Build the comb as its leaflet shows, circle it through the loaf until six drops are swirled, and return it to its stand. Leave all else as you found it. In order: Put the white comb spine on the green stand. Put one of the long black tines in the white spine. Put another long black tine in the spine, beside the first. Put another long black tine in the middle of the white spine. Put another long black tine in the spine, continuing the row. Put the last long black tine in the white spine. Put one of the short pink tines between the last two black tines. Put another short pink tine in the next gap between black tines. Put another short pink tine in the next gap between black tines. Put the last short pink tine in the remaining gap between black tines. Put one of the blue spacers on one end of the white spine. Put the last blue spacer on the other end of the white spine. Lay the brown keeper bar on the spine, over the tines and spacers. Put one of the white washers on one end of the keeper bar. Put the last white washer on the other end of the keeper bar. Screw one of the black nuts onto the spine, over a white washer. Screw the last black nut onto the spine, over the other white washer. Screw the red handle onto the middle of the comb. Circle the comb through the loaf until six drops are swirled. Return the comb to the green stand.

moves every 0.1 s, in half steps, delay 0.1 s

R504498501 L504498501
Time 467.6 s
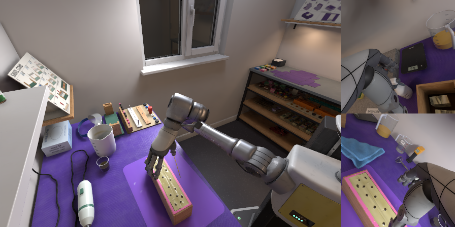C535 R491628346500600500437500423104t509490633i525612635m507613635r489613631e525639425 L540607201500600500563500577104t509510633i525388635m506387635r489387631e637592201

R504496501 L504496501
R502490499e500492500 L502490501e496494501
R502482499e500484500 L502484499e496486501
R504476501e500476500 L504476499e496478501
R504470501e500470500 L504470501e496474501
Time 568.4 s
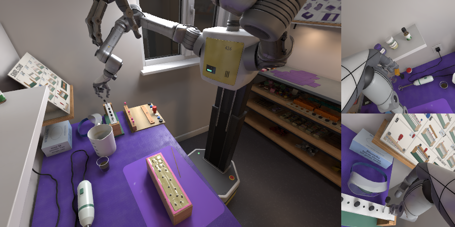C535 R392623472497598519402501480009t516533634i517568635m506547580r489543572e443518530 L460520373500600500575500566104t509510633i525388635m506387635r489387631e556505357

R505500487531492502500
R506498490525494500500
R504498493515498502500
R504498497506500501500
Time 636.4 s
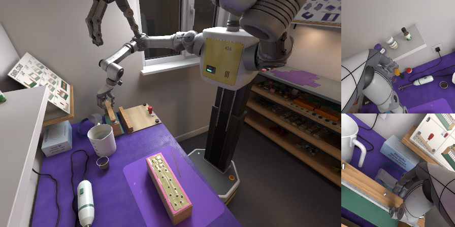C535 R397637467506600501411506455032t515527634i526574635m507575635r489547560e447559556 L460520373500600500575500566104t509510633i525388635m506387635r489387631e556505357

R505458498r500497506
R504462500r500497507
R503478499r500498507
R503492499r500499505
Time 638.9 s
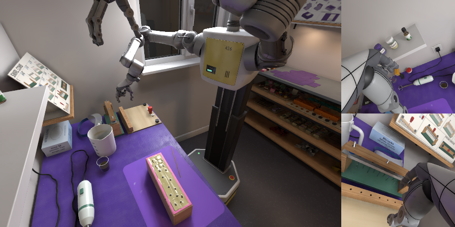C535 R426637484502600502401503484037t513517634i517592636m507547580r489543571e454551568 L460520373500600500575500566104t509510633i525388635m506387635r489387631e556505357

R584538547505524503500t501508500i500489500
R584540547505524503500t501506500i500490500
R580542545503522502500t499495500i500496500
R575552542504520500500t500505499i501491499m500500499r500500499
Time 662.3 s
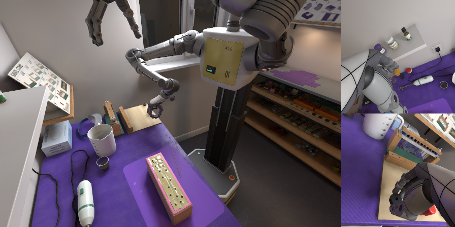C535 R471652463500600500400500491021t516533634i525571635m507570634r489544564e440574523 L460520373500600500575500566104t509510633i525388635m506387635r489387631e556505357

R444428477501494498500t500513496i499492498r500501497
R426444472500484500500t500511497i499493499m500496499r500501498
R414458470500480500500t500511497
R408468469500482500500t500513496i499492498m499495498r500502499
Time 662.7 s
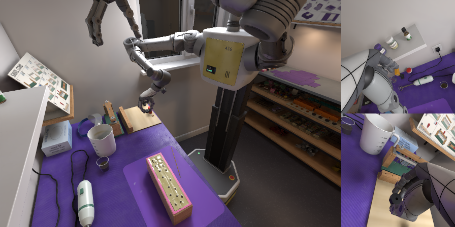C535 R456639457500600500402500482021t516533634i526571636m507570635r489545561e438558530 L460520373500600500575500566104t509510633i525388635m506387635r489387631e556505357

R406472468500482500500t500515496i499491498m499494498
R406472468499482502500t500515496
R406474468497482501500t500515495i498490497m500494498
R406474468497482501500t500515495
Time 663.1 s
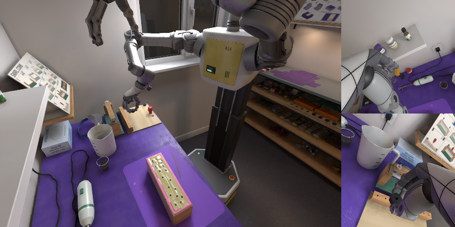C535 R435634450501600501405501469019t516534634i526571636m506568634r489547560e439549536 L460520373500600500575500566104t509510633i525388635m506387635r489387631e556505357

R408474469499484502500t500515495
R409476470499484502500t500515496
R422480475497486501500t500515496
R439484482497488501500t500515496
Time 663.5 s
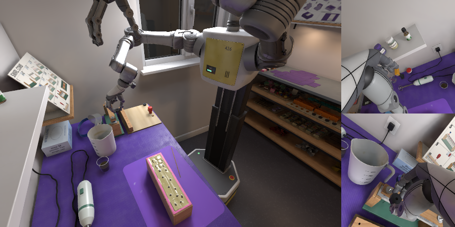C535 R415629443501600500409501458019t516534634i526571635m506568634r489547560e439546536 L460520373500600500575500566104t509510633i525388635m506387635r489387631e556505357

R465490489499492502500t500515495m500496499
R489496496t500515495
Rt500515495
R504498500t500515496i499489497
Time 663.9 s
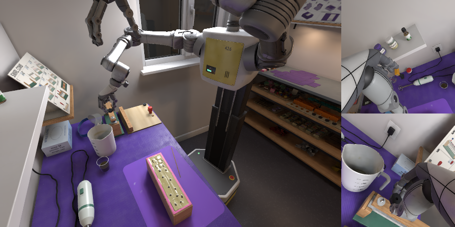C535 R410628442501600500411501455019t516534634i526571635m506568635r489547560e439546535 L460520373500600500575500566104t509510633i525388635m506387635r489387631e556505357

R504498500499500502500t499515496
Rt499515496
R505500496t499514496
R510506487t499513496i498490497m500497499
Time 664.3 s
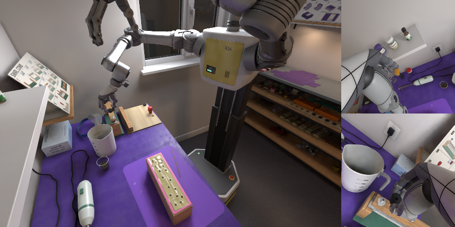C535 R410628441500600500411500455019t516534634i527571635m506567634r489547560e439546535 L460520373500600500575500566104t509510633i525388635m506387635r489387631e556505357

R516512479t499512496m500498499
R515514481t499512496
R512512486t499512496i498491497
R506506494t499513496i498490497
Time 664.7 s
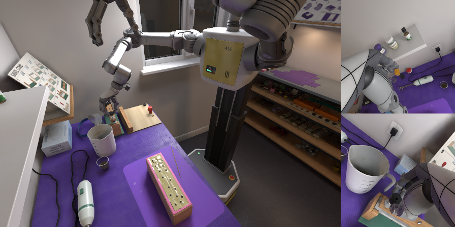C535 R412631437500600500411500455019t516534634i526571635m506567634r489547560e438549532 L460520373500600500575500566104t509510633i525388635m506387635r489387631e556505357

Rt499515495m500497499
Rt499515495i498489497
R504498500t499515496
R504500500t499515496
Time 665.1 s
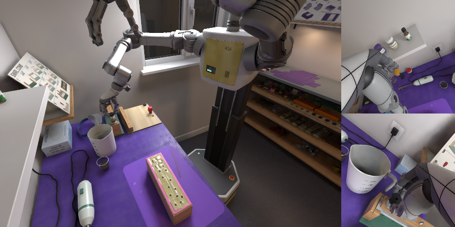C535 R412631437500600500411500455019t516534634i526571635m506568635r489547560e438549531 L460520373500600500575500566104t509510633i525388635m506387635r489387631e556505357

R502502501t498511497i498491498m501497499
R502506501t498510497i498492498m501498499
R503508502t498510497
R503508502t498510497
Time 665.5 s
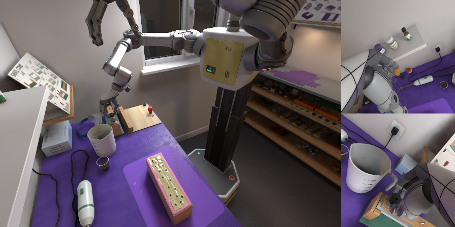C535 R412633438500600500411500455020t516533634i526571636m507568635r489547560e438550531 L460520373500600500575500566104t509510633i525388635m506387635r489387631e556505357

R503506499t498510497
R503506499t498510497m500498500
Rt498511497
Rt498512497
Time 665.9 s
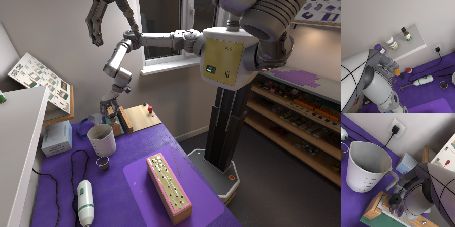C535 R412634438500600500411500455020t516533634i526570635m507568635r489547560e438551531 L461520373500600500575500566104t509510633i525388635m506387635r489387631e556505357

Rt499514496i498491497m500497499
Rt499516495i498490497m500496498
Rt499516495
R503502499t499516495m500497499
R503502499501514498500t499516495
R503504499501556498500t499516495
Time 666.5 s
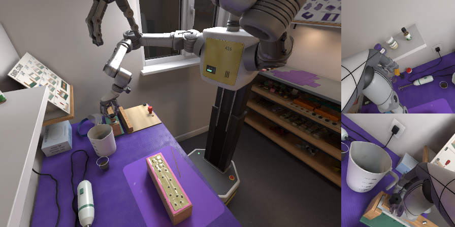C535 R412634438500600500409500459020t516533634i526570635m507568634r489547560e438551530 L461520373500600500575500566104t509510633i525388635m506387635r489387631e556505357

R503504499502594501500t499516495
R504502497502610501500t499516495
R502504497502612501500t498516495
R503504499503614499500t498516495
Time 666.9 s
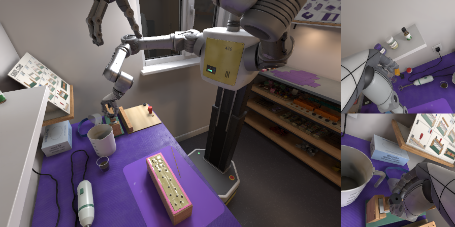C535 R412634437500600499405501532020t516533634i525570635m507568634r489547560e437557513 L461520373500600500575500566104t509510633i525388635m506387635r489387631e556505357

R504504500503614499500t498516495e509526395
R504504500504612500500t498516495e512494390
R504504500504614500500t498516495e516470394
R502502501503614499500t498515495e519472405
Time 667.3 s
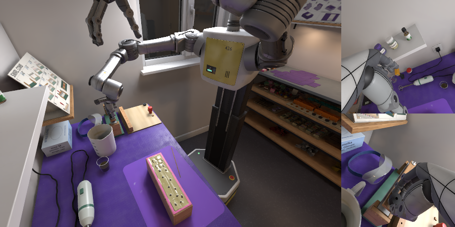C535 R413635437500600500462501593019t516533634i526570635m507568634r489547560e439556492 L461520373500600500575500566104t509510633i525388635m506387635r489387631e556505357

R501500503502612501500t498515495e518500423
R501500503502612501500t498515495e519524446
R501502503500614500500t498515496
R501502503498612499500t498515496
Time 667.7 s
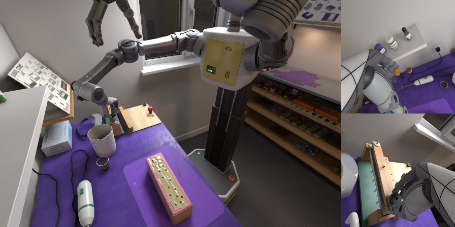C535 R412635437500600500544500590019t516533633i525570635m507568634r489547560e442558482 L461520373500600500575500566104t509510633i525388635m506387635r489387631e556505357

R502502505498612499500t498515496
R503502504500614500500t498515496i499490497
R503502504500612500500t498515496
R504502505498612499500t498515496
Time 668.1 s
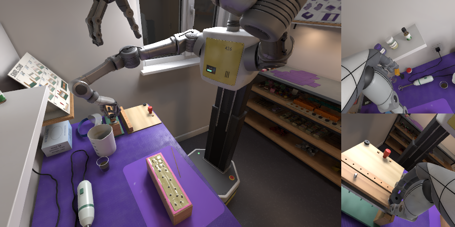C535 R412635437499600501596501527019t516533634i526570635m507568634r489547560e441566488 L460520373500600500575500566104t509510633i525388635m506387635r489387631e556505357

R504502505498614499500t498515495
R504502505498614499500t498516495
R504502505498614499500t498516495
R504502505498614499500t498516495
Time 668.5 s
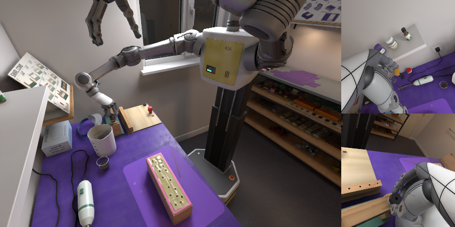C535 R411635437499600502584502446019t516533634i526570635m507568634r489547560e438569513 L460520373500600500575500566104t509510633i525388635m506387635r489387631e556505357

R507502504496614500500t498516495
R507502504496614500500t498515495
R508500502496608500500t498516495
R507500499496590500500t498515495
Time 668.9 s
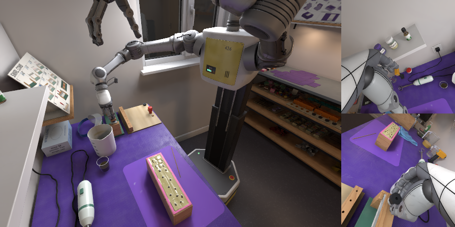C535 R411635438500600502516502401019t516533634i526570635m507568634r489547560e440564536 L460520373500600500575500566104t509510633i525388635m506387635r489387631e556505357

R508502498497576501500t498515496i498490497e498428515
R507502499497566501500t497515496e493404484 Le496500503
R507500499498542499500t497515496
Rt498516496
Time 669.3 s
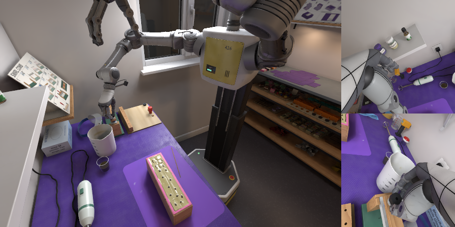C535 R412635437500600500470500405019t516533634i526570635m507568634r489547560e439548536 L461520373500600500575500566104t509510633i525388635m506387635r489387631e556505357

R504500500500502500500t497516495
Rt497516495
R504498500t497515495
Rt497515496
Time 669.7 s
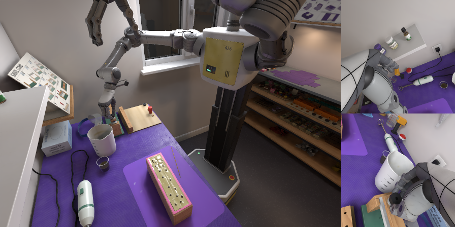C535 R412635437500600500469500405019t516534634i526570635m507568634r489547560e440547536 L460520373500600500575500566104t509510633i525388635m506387635r489387631e556505357

Rt497514496
Rt497515496
R504498500t497515496
Rt497515496
Rt497515496i498489497
Rt497515495
Rt497514496
Rt498507499i499495499m500499500
Rt500499500i500499500m500500499
Ri500501500m500501500
Rt500499500
Ri500501500m500501500
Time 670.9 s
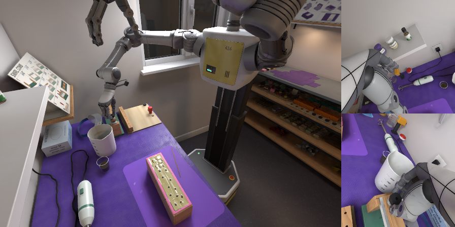C535 R412635437500600500469500405024t515531634i526572635m507570635r489547560e440547537 L460520373500600500575500566104t509510633i525388635m506387635r489387631e556505357

Rt500499500i500502500m500502500
Rt499495500i500505500m500506500r500499501
Rr500498505
Ri500502500r500499506
Rt500498500i500499500m500501501r500499506
R503496499500480500500r500499505
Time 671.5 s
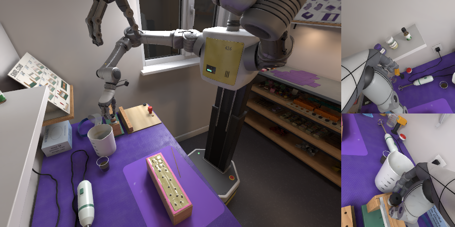C535 R412635437500600500469500405033t515527634i526577635m507575635r489545566e440547537 L460520373500600500575500566104t509510633i525388635m506387635r489387631e556505357

R503496499500450500500r500499504
R503500502500432500500r500499503
R503500502500416500500
R504500497500400500500
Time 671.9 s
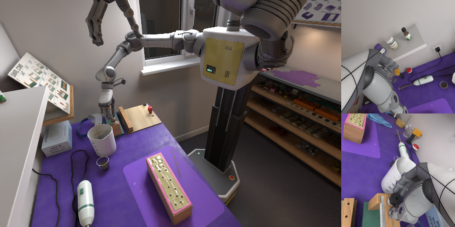C535 R412635438500600501508501400033t514526634i526575635m507576636r489543571e440559536 L460520373500600500575500566104t509510633i525388635m506387635r489387631e556505357

R505498496498392499500
R505498496500388500500
R504496497502388501500
R505496498503388499500
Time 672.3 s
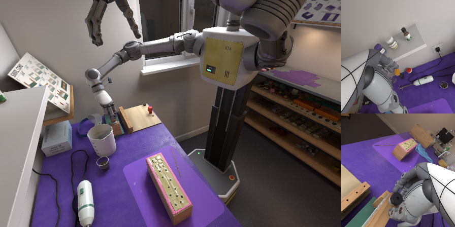C535 R412635437500600499578500437033t514526634i526575635m507575636r489543571e438567515 L460520373500600500575500566104t509510633i525388635m506387635r489387631e556505357

R505496498504388500500
R505496498503386502500
R505494498503388502500
R505494498505388503500
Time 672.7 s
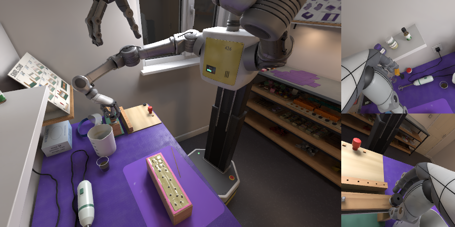C535 R412635437501600498599500517033t514526634i526575635m507575636r489543571e440565490 L460520373500600500575500566104t509510633i525388635m506387635r489387631e556505357

R504494500504388505500
R505494503504388505500
R505494503503386504500
R503494504503386504500
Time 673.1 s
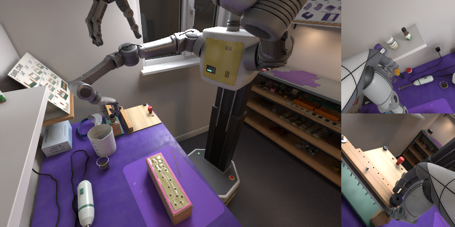C535 R412635437501600499553501585033t514526634i526575635m507575636r489543571e441557483 L460520373500600500575500566104t509510633i525388635m506387635r489387631e556505357

R501494503503388504500
R502496501503388504500
R502496501502388501500
R503496502502388501500
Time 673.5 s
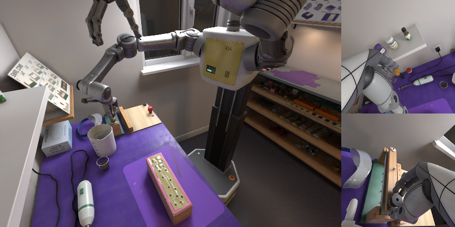C535 R412635437501600499471501596033t514526634i526575635m507575636r489543571e439546488 L460520373500600500575500566104t509510633i525388635m506387635r489387631e556505357

R503494502501388503500
R503496502499390502500
R502496501500390500500
R502496501498390499500
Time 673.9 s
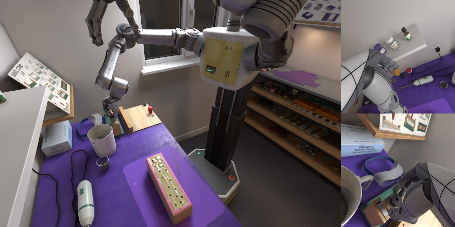C535 R412635437500600501409500542033t514526634i526575635m507575636r489543571e438536502 L460520373500600500575500566104t509510633i525388635m506387635r489387631e556505357

R502496501498390499500
R503498504497390501500t500501500m500499500
R503496504497418501500t501504500i500496500m500496500
R501496503497462501500t501506500i500495500m500494500
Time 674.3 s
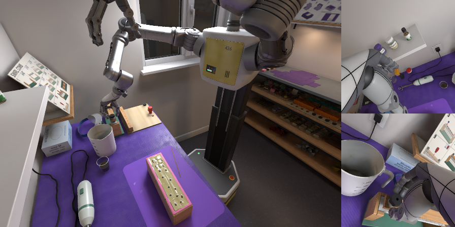C535 R412635438500600501407500463033t515526634i526575635m507575636r489543571e438533519 L460520373500600500575500566104t509510633i525388635m506387635r489387631e556505357

Rt501505500i500495500m500494500
R504498497t501504500i500495500m500495500
Rt500504499i499498499m500498499
Rt501510497i499496499m500497498r500501497
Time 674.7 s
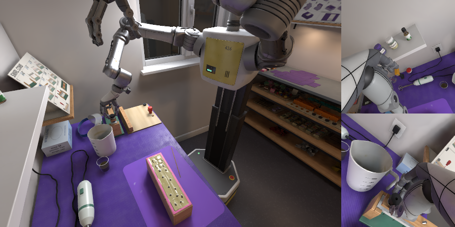C535 R412635437500600501411500454022t515531635i526570636m507568636r489543571e438533520 L460520373500600500575500566104t509510633i525388635m506387635r489387631e556505357

Rt501516495i499493498m499495497r500500497
Rt501515495m499494497r500500497
R503498499500530500500t501515495i499490497m500493497r500500497
R503500499500574500500t501515496i498490497m500493498r500500497
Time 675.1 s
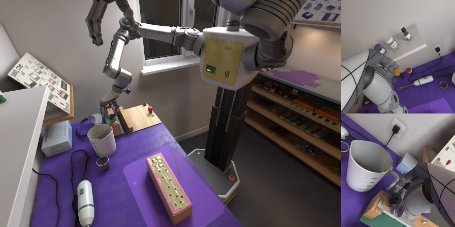C535 R412635438500600500410500457019t516534633i526570636m506567634r489543568e438533519 L460520373500600500575500566104t509510633i525388635m506387635r489387631e556505357

R504500497500604500500t501515496r500500497
R504500497502614501500t501515495m500494498r500501497e499528401
R504500497502614501500t501516495m500495498r500501497
R504500497502612501500t501516495r500501497
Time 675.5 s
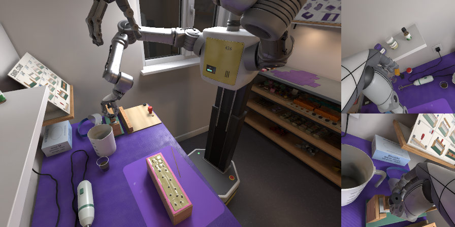C535 R412635437500600499405500531019t516533634i526570635m507566634r489544564e438538501 L461520373500600500575500566104t509510633i525388635m506387635r489387631e556505357

R504500500503612499500t501516495r500501498
R502500501503614499500t501516495
R502500501502614501500t500516495r500502499
R503498499500612500500t500516496
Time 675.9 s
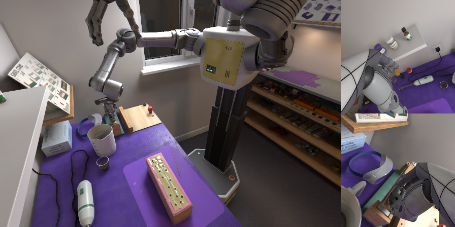C535 R412635437500600500460500592019t516533634i526569635m507566634r489546561e439548488 L460520373500600500575500566104t509510633i525388635m506387635r489387631e556505357

R502500501500614500500t500516496
R502500501500614500500t500516495
R503500504500612500500t500516495
R503500504500612500500t500515495
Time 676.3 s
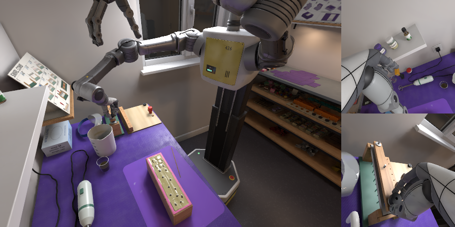C535 R412635436500600500542500591019t516533634i526569635m507566634r489547560e442559482 L460520373500600500575500566104t509510633i525388635m506387635r489387631e556505357

R503500504500612500500t500515496m500496499
R503500504500614500500t500515496
R504500505498614499500t500516495
R503500506498612499500t500516495
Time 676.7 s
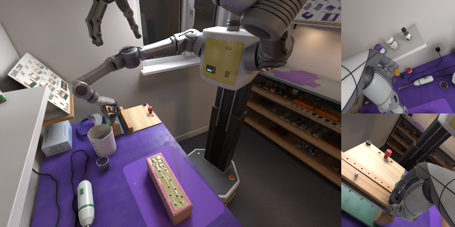C535 R412635436499600501596500529019t516533634i526569635m507566635r489547560e440567490 L460520373500600500575500566104t509510633i525388635m506387635r489387631e556505357

R503500506498614499500t500515496i499492498
R504500505498614499500t499515496
R504500505498614499500t499515496e496504622
R504500505497614501500t499515496
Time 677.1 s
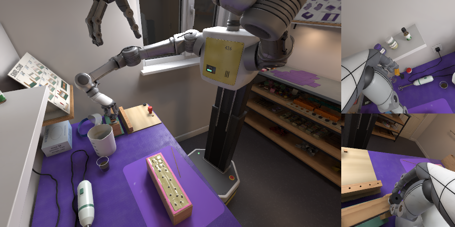C535 R411635437500600501585501448019t516532634i526569635m507566635r489547560e438569516 L460520373500600500575500566104t509510633i525388635m506387635r489387631e556505357

R505500503497614501500t499514496i499493498m500497499
R507500504497614501500t499514496
R508500502496602500500t499513496
R507500499496584500500t499513496e501440531
